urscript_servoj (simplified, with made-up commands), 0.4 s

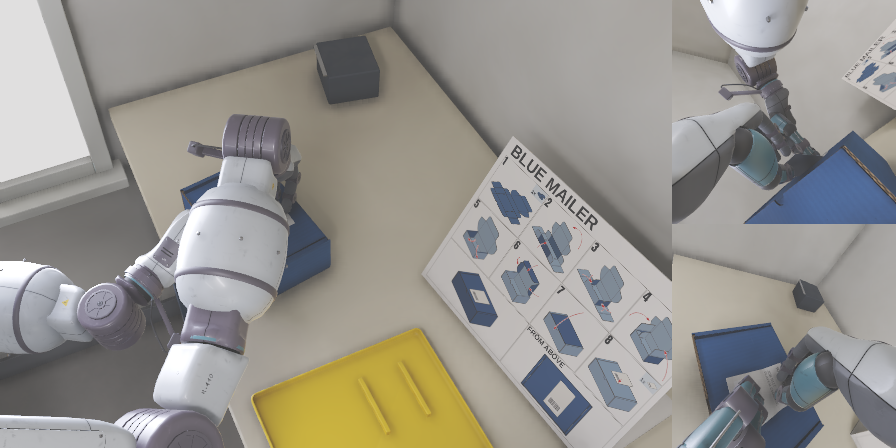R joints 54 16 -44 87 36 -80 8, 737 21 101, -12 -9 -99, 81 56 -15, 10, tips 22 43 154, 30 73 155, 6 73 155. L joints 19 14 -47 103 -81 -63 76, 656 29 118, 84 33 -44, -47 1 -88, 16, tips 22 -40 154, 29 -75 155, 6 -76 155. Torso joints 553. Base. Camera 290 -752 1141, 38 51 -77, 80 -60 0
right: servoj([0.9359, 0.2746, -0.7618, 1.5126, 0.6362, -1.4036, 0.1397])
right: rq_move(233)
right: set_thumb([0.022, 0.043, 0.154])
right: set_index([0.030, 0.073, 0.155])
right: set_middle([0.006, 0.073, 0.155])
left: servoj([0.3368, 0.2467, -0.8200, 1.7977, -1.4191, -1.1051, 1.3334])
left: rq_move(222)
left: set_thumb([0.022, -0.040, 0.154])
left: set_index([0.029, -0.075, 0.155])
left: set_middle([0.006, -0.076, 0.155])
set_torso([0.553])
set_base([0.000, 0.000, 0.0000])

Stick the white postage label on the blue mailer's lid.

right: servoj([0.9347, 0.2729, -0.7658, 1.5035, 0.6329, -1.4026, 0.1389])
right: rq_move(217)
right: set_index([0.030, 0.086, 0.157])
right: set_middle([0.006, 0.076, 0.156])
left: servoj([0.3265, 0.2504, -0.8225, 1.8144, -1.4251, -1.1095, 1.3284])
left: rq_move(225)
left: set_thumb([0.020, -0.040, 0.153])
left: set_index([0.029, -0.076, 0.154])
left: set_middle([0.006, -0.075, 0.155])
set_torso([0.552])
